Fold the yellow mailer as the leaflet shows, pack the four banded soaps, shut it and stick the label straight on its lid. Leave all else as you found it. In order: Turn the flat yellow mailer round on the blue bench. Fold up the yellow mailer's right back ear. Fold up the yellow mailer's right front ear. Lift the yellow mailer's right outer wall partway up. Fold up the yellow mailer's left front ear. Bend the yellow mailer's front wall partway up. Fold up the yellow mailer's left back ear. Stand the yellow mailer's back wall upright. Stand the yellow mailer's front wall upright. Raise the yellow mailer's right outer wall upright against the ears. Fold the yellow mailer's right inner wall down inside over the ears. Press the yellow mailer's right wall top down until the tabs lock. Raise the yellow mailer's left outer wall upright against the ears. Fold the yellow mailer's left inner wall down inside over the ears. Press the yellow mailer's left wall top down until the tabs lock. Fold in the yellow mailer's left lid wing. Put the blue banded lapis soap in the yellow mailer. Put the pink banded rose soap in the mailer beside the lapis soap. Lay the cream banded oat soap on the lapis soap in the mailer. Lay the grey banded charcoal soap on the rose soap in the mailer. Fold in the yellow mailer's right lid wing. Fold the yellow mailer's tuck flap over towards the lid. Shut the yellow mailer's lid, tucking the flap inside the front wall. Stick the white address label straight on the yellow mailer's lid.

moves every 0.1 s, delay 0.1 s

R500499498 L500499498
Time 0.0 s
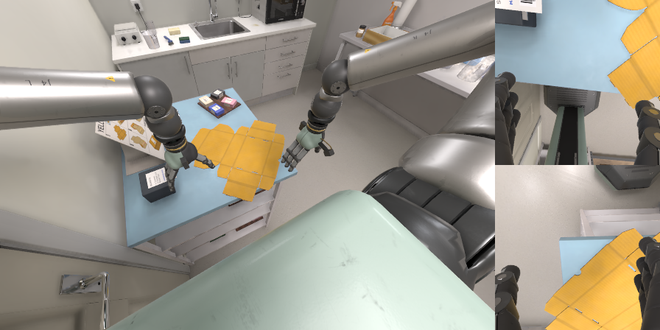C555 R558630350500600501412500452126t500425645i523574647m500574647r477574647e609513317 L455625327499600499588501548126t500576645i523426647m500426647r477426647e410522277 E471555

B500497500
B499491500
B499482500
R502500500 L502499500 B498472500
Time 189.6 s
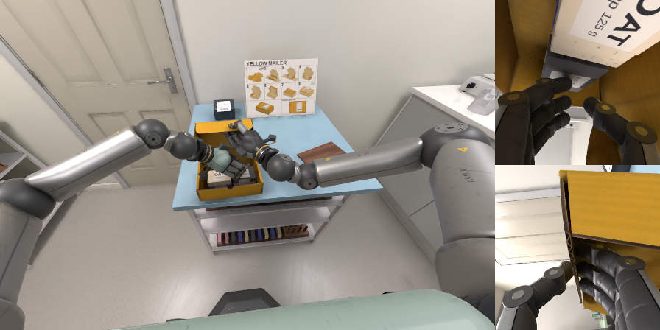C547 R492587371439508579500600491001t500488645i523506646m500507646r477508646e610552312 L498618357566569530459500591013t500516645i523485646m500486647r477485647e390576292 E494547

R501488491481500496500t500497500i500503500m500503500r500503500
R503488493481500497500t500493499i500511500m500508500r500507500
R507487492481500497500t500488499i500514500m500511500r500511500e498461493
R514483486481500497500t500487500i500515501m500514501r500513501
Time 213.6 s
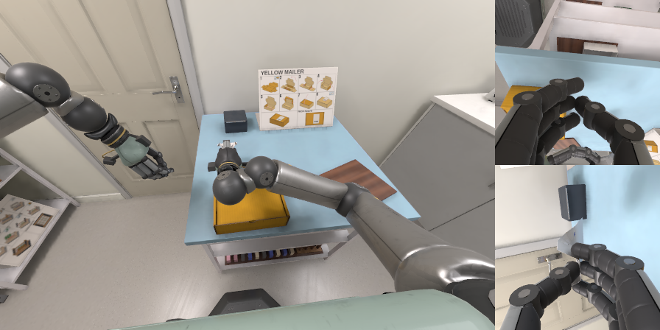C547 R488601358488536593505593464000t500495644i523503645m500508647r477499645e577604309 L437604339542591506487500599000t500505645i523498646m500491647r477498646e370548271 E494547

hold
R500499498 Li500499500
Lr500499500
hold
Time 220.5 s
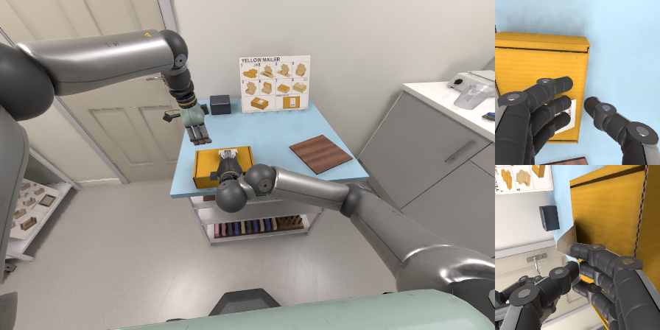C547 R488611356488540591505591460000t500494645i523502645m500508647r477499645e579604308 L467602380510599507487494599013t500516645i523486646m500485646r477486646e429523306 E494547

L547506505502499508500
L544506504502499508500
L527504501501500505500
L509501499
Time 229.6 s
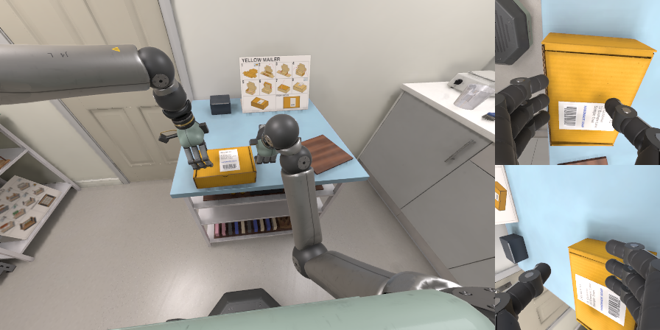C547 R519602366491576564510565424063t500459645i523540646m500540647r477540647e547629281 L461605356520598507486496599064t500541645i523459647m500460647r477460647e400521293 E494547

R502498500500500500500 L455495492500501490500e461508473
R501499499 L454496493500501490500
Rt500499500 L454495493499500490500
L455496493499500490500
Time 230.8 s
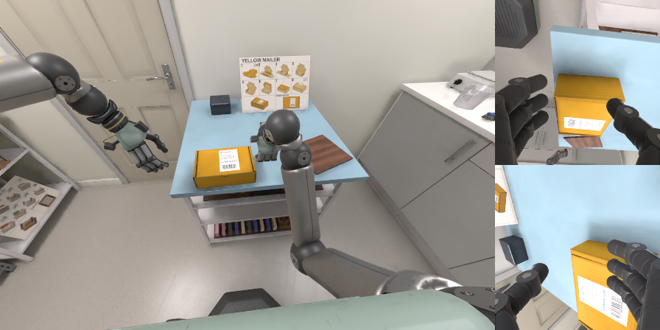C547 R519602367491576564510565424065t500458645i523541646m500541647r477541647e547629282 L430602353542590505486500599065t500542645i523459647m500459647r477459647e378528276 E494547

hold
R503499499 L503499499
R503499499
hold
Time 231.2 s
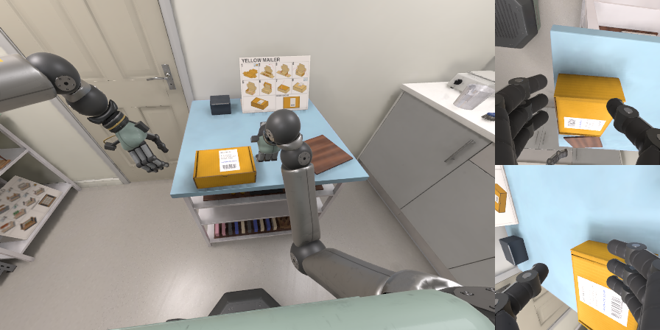C547 R519602367491576564510565424065t500458645i523541646m500541647r477541647e547629282 L431602353542590505486500599065t500542645i523459647m500459647r477459647e378528276 E494547

hold
hold
hold
hold
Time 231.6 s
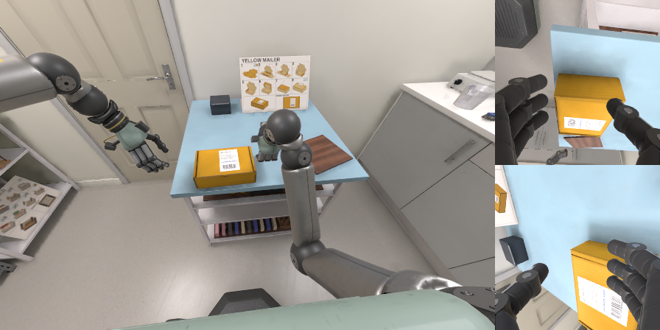C547 R519602367491576564510565424065t500458645i523541646m500541647r477541647e547629282 L431602353542590505486500599065t500542645i523459647m500459647r477459647e378528276 E494547

hold
hold
hold
hold
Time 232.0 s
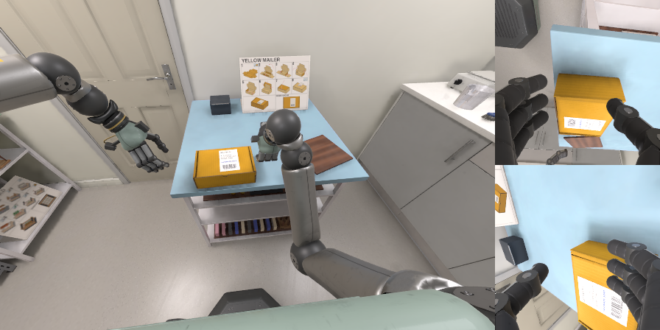C547 R519602367491576564510565424065t500458645i523541646m500541647r477541647e547629282 L431602353542590505486500599065t500542645i523459647m500459647r477459647e378528276 E494547

done
